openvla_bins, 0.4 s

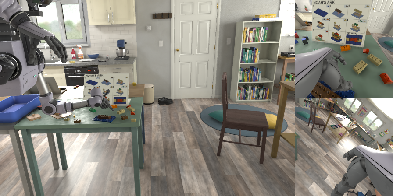R -366 -141 798, 3 95 31, 98 -9 15, 96, tips 15 -12 123, 26 105 124, 5 106 125, -16 106 122, -40 102 103. L -286 82 1709, 56 72 40, 41 18 -90, 34, tips 15 -13 125, 23 -80 125, 5 -43 74, -11 -40 66, -27 -37 59. Base. Camera 668, -3 -95 -31

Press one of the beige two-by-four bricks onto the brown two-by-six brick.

128 128 128 128 128 128 255 128 128 128 128 128 128 128 128 128 128 128 128 128 128 128 152 124 150 131 76 101 89 128 128 128 128 128 128 128 128 128 128 128 128 128 128 128 128 128 128
